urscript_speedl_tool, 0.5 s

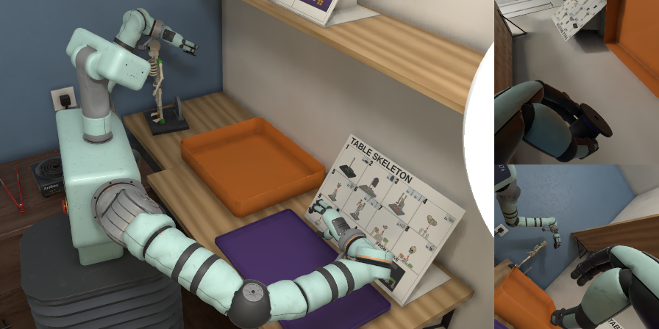R 182 818 934, -32 64 69, -27 -76 58, 45, tips 13 11 105, 17 68 105, 4 68 106. L -185 682 1685, 60 55 58, -71 5 70, 25, tips 13 -20 104, 18 -56 106, 4 -58 106. Base. Camera 1059, 1 57 82, 100 -2 0

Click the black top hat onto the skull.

speedl(in_tool([0.000, 0.000, 0.000, 0.00, 0.00, 0.00]), a=5) # right
rq_move(113) # right
set_thumb([0.000, 0.000, 0.000]) # right
set_index([0.000, 0.000, 0.000]) # right
set_middle([0.000, 0.000, 0.000]) # right
speedl(in_tool([-0.024, 0.226, -0.031, -0.27, -0.62, -0.05]), a=5) # left
rq_move(224) # left
set_thumb([0.000, 0.000, 0.000]) # left
set_index([0.000, 0.000, 0.000]) # left
set_middle([0.000, 0.000, 0.000]) # left
set_base([0.000, 0.000, 0.000])
